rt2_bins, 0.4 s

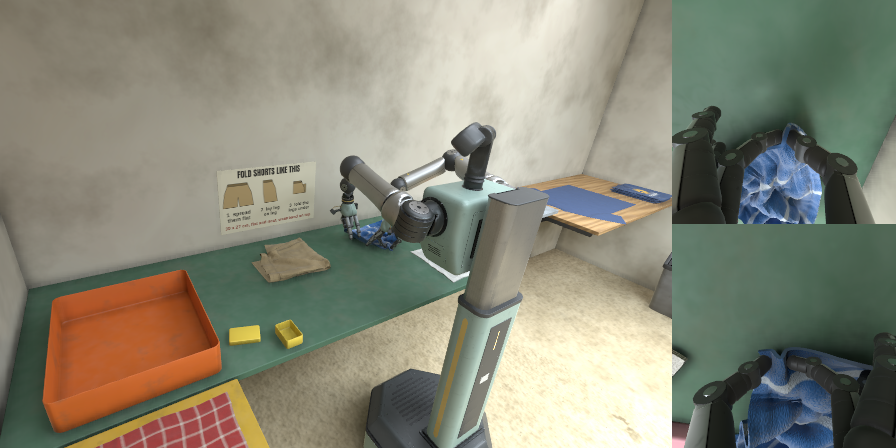R 490 -70 18, 2 1 -100, 65 76 2, 16, tips 0 -23 142, 23 98 133, 0 11 140, -23 94 136. L 654 59 65, -1 -8 -100, 99 -10 0, 1, tips 0 11 144, 23 -77 146, 0 -8 145, -23 -77 145. Base. Camera -651 1030 830, 75 -52 -42, -54 -84 7

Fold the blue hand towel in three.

0 128 130 128 128 128 128 236 128 120 133 128 130 126 128 143 137 128 132 125 128 128 128 128 129 128 255 128 125 126 128 128 128 128 133 125 128 128 128 128 128 128
